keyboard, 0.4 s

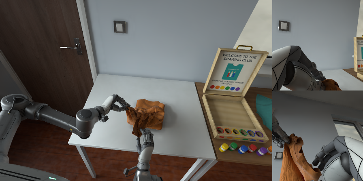R 53 755 435, -22 7 97, 47 -87 17, 31, tips 14 25 134, 25 74 135, 6 71 136, -11 75 131. L -27 621 517, 75 62 23, -7 42 -90, 0, tips 17 -40 136, 25 -54 136, 3 -50 135, -12 -50 131. Base. Camera 863, 3 70 72, 100 -4 0

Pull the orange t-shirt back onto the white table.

R> x13 thumb 1 4 0 index 0 -7 0 middle 0 -5 0 ring 0 -6 0
